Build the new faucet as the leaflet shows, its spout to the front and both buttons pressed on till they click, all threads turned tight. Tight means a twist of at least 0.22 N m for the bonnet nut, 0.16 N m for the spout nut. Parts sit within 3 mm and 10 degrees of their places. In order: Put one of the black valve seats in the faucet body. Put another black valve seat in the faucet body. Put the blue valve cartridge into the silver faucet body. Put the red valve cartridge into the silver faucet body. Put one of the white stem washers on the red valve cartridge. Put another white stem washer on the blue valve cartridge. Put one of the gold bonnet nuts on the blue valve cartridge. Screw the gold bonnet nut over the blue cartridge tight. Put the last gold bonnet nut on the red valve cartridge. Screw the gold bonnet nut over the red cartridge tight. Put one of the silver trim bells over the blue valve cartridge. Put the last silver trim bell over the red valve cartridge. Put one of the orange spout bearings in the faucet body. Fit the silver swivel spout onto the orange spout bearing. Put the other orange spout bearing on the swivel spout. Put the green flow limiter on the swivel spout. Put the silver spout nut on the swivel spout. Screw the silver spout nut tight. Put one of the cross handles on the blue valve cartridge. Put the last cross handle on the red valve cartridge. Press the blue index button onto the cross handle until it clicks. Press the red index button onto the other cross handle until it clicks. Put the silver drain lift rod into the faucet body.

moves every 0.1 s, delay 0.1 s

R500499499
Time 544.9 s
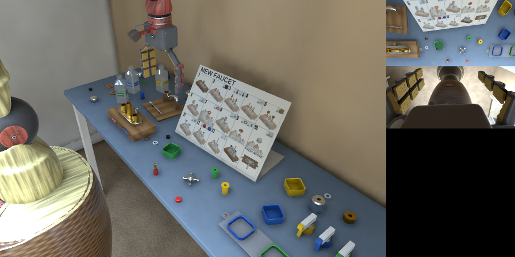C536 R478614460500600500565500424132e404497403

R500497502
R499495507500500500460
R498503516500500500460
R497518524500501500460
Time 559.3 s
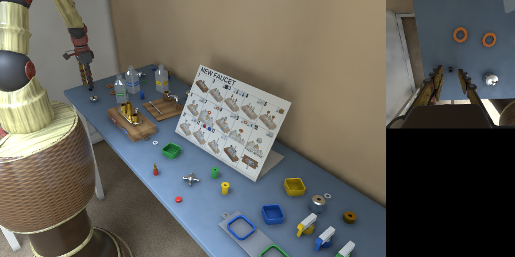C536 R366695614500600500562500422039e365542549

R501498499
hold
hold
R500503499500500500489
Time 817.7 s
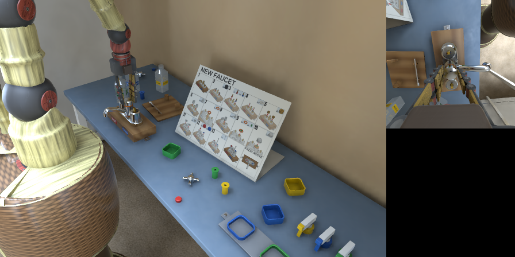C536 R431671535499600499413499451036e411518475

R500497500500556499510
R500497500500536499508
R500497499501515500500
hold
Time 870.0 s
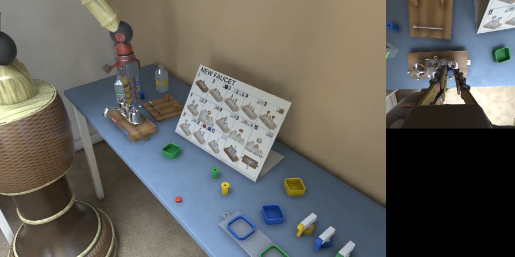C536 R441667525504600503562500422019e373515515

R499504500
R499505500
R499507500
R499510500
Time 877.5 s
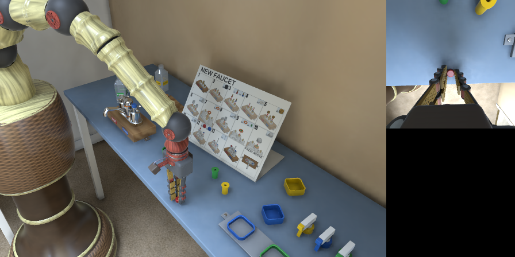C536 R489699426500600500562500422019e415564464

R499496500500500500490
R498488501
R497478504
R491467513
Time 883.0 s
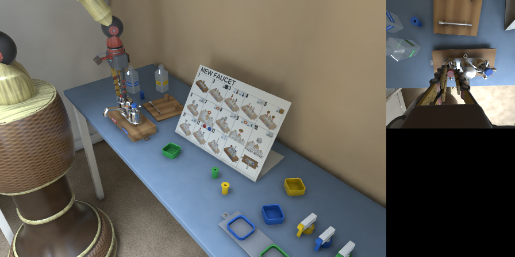C536 R425669545500600501562501422018e367514523

hold
hold
hold
R499501499
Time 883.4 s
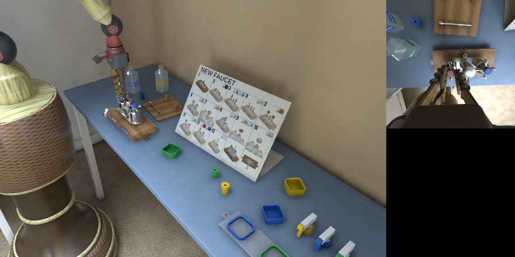C536 R425668545500600501562501422018e367514523

R499504499500500500510
R499503499500500500508
hold
hold
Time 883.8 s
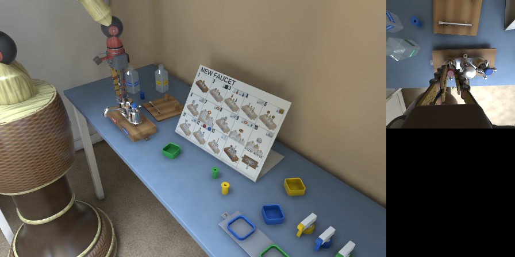C536 R425669545500600501562501422020e367514523

hold
hold
R500498500
R500491501500501500500
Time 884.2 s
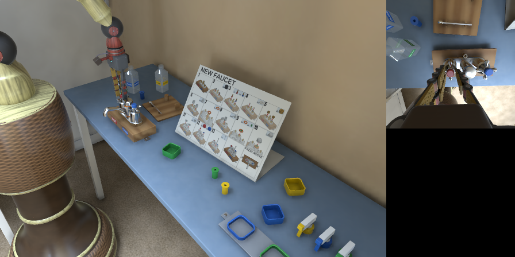C536 R425669545500600501562501422027e368515524

R502484502500504500500
R505482506500510500500
R508486511500516500510
R510491515499519499500
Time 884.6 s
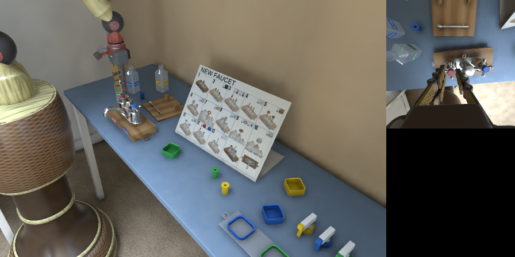C536 R426664547500600501555501416027e365513523

R511496516499520499500
R511499516499521499500
R512501515500521499500
R511503515500520499500
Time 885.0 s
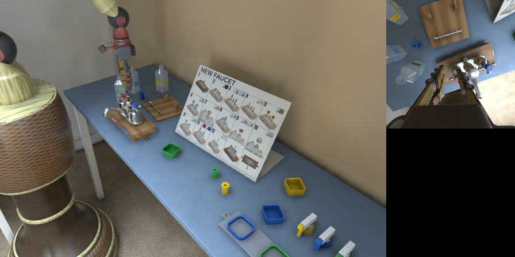C536 R431663554501600499529499404035e368514526

R511504515500520499500
R511504516500520499500
R511505515500520499500
R511506515500520498500
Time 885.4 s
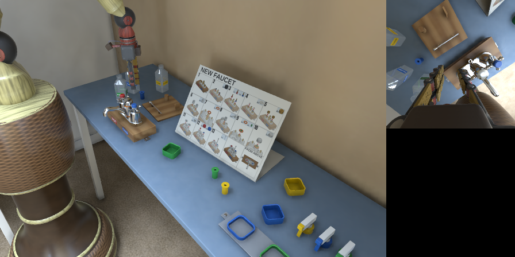C536 R436665560502600498501498400037e372516530

R510507514500520498500
R510507514500520498500
R510508514500520499500
R510509513500520499500
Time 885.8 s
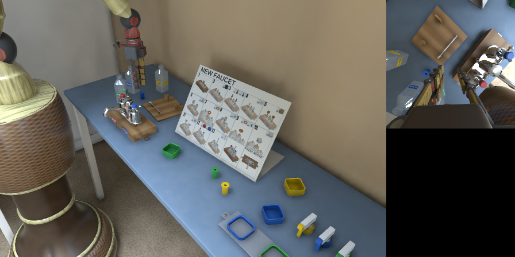C536 R441669566503600497473497404037e377520535

R510510513500520498500
R508512512500520498500
R507513511500520498500
R507514510500520498500
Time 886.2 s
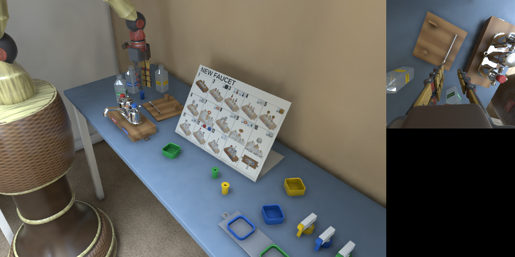C536 R444674572503600495447497415037e382525540

R507515509500520498500
R506516508500520498500
R504517506500519498500
R503519504500518498500
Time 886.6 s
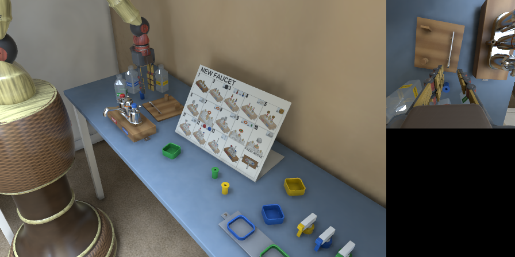C536 R447681576504600493426498433037e387530544

R502520503500515498500
R501519502500509498500
R500516501
R499512499
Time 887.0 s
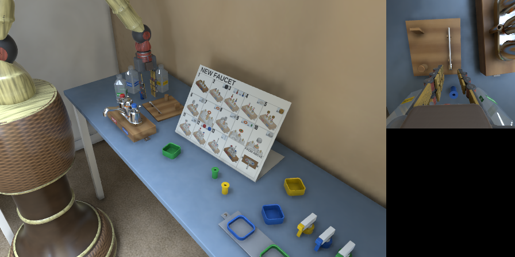C536 R448689577504600492415500447037e391536548

R500508499501500500500
hold
hold
hold
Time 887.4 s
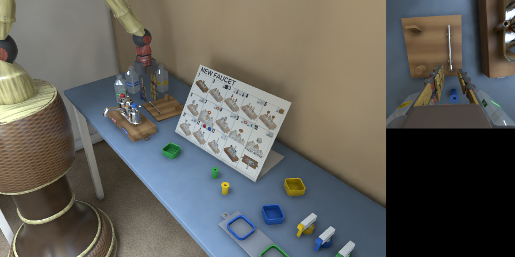C536 R449692577504600493415500447037e392538549

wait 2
R499504498500500500487
R499509497
R499513497
R501511499
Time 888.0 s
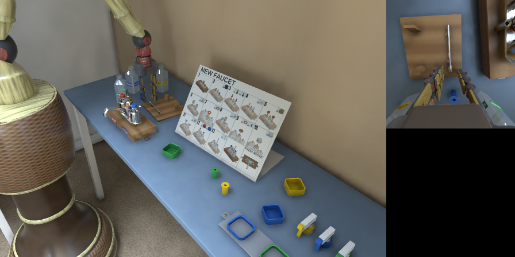C536 R448694576504600493415500447037e393540549

R500506499
hold
hold
R498500499500499500476
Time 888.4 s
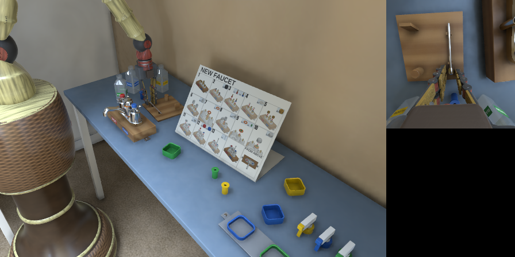C536 R449698576505600493415500447024e395542549

hold
hold
hold
hold
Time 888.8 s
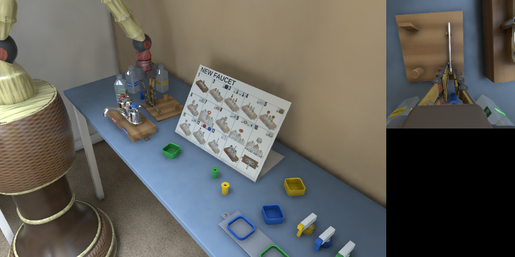C536 R448698576505600493415500447012e395542550

hold
R500497499
R500489499
R500479498
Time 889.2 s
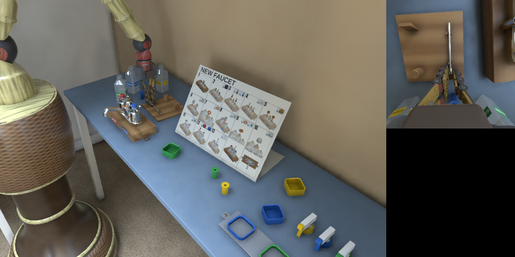C536 R448698576505600493415500447011e395542550

R499470498503500502500
R498469496506500505500
R498471494511500508500
R497474492515500511500
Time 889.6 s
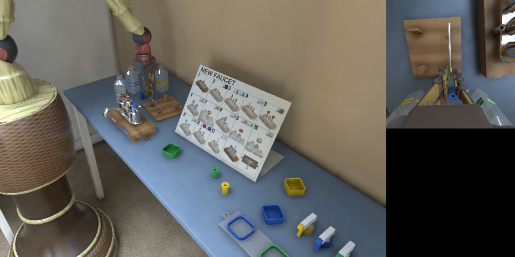C536 R448688576502600497415500447011e391535545

R498475491517500512500
R498475489518500512500
R497477487518500512500
R496477486518500512500
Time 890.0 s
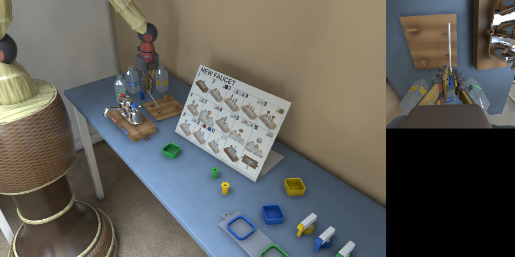C536 R447679572488598518416499446011e392531534

R496479485518499512500
R496479484518499512500
R496480483518500512500
R496481482518500512500
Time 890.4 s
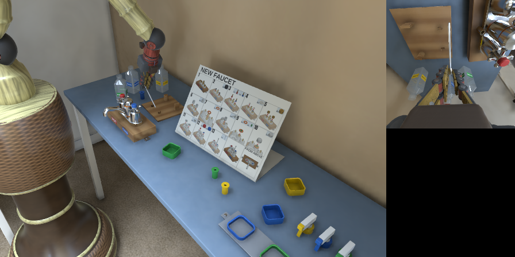C536 R446670567473587541416499445011e396531523

R495483480518500512500
R495484480518500511500
R495484480517500511500
R494484480517499512500
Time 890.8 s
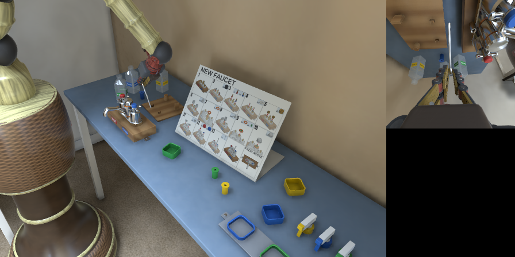C536 R445663559461569561416500446011e403536513

R495484479518499512500
R495485479518500512500
R495486478518500512500
R494487478518499512500
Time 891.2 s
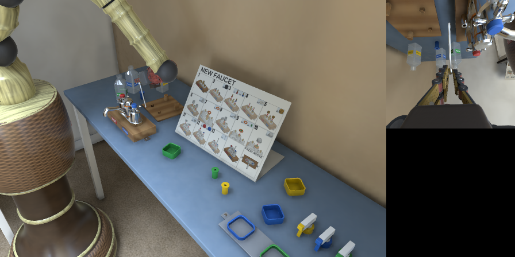C536 R444657550451546574416500445011e410544503

R494488477518499512500
R495491478517500511500
R495498481514500509500
R496505487510500507500
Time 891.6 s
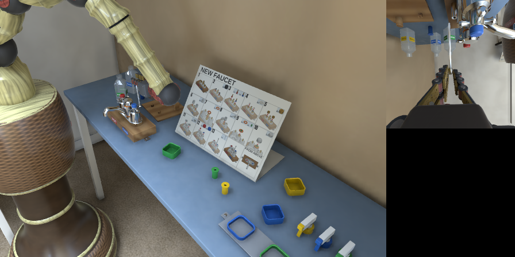C536 R442653541446519582416501445011e417555494

R496507493505499504500
R497506498
R498503500
hold
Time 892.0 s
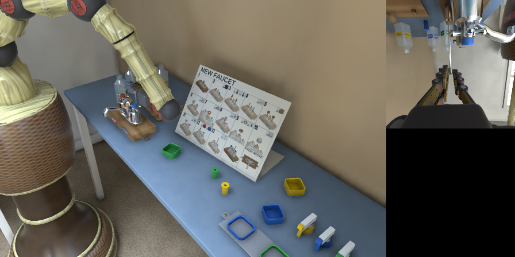C536 R442656538445508583417500445011e421563491

hold
hold
R498500501501501500500
R497501502
R496502502501501499500
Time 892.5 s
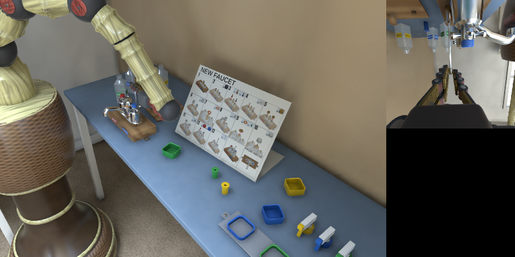C536 R442656538445508583417501445011e421564491

R497502501
R498502500
R499502500
R499501500
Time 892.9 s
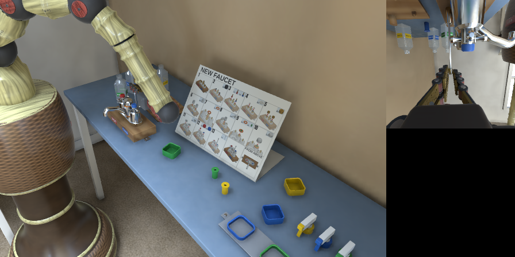C536 R441658538446508584416502446011e421565491

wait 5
R498498500
hold
hold
R498502501
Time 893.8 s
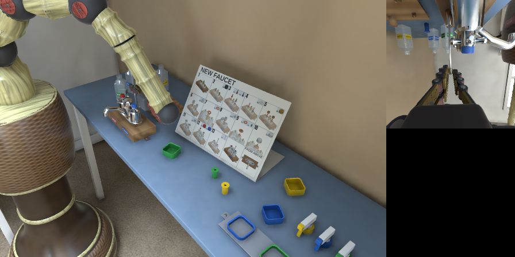C536 R441659538446508584416502445011e421565491

R498507501
R498510500
R498509500
R498508500
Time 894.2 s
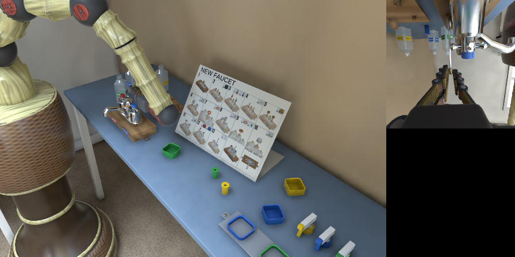C536 R441661538446508584416502445011e422567491

R498508500
hold
R499501500
hold
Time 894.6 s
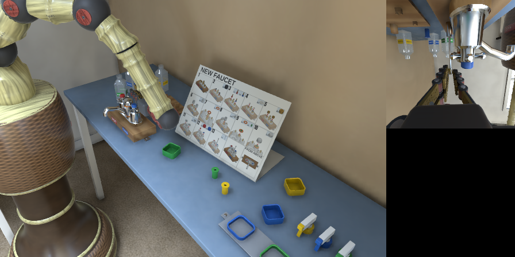C536 R441665538446507584416502445011e423570491

hold
R499499501499500500510
hold
hold
R498498500
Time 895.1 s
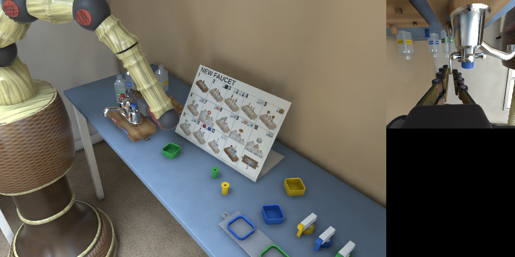C536 R441665538446508584416501445013e423570491

hold
hold
hold
R499499500
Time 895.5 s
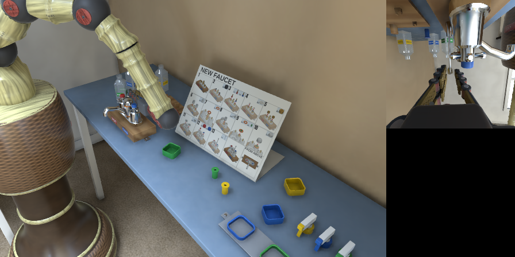C536 R441665538446508584416501445021e423570491

R501496497
R504492491
R507482487500500500529
R507471487
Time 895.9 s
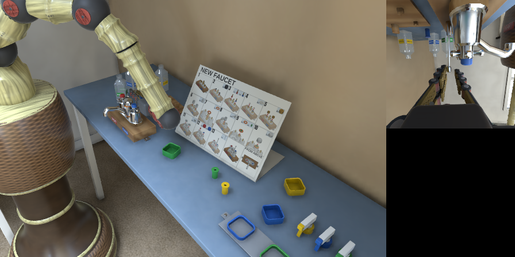C536 R442663536446508584416501446021e423569490

R506462489
R504460491
R503464492
R503472494
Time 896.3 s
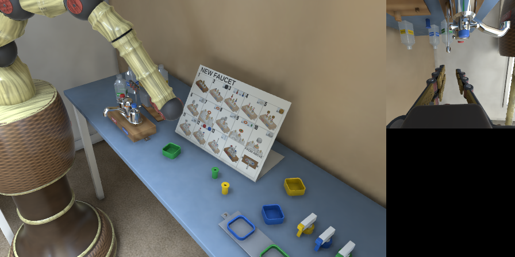C536 R445649532446508584416501446032e420561488

R502482496
hold
R498497500
hold
